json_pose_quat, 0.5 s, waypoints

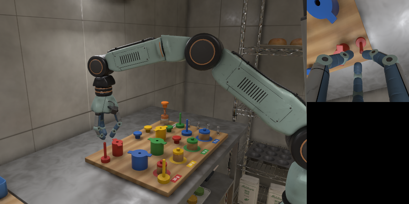R 570 200 130, -1 -1 -100, 74 67 -1, 21, tips 0 -18 147, 16 9 147, -16 9 147. Base. Camera -92 721 477, 62 -74 -26, -76 -64 0
{"arm": {"position": [0.570, 0.200, 0.130], "rotation": [0.003, -0.406, -0.914, 0.006], "gripper": 0.021, "thumb": [0.000, -0.018, 0.147], "index": [0.016, 0.009, 0.147], "middle": [-0.016, 0.009, 0.147]}, "base": [0.000, 0.000, 0.000]}

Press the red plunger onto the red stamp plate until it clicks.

{"arm": {"position": [0.574, 0.210, 0.121], "rotation": [0.000, -0.400, -0.917, 0.000], "thumb": [0.000, -0.019, 0.146], "index": [0.016, 0.009, 0.146]}}
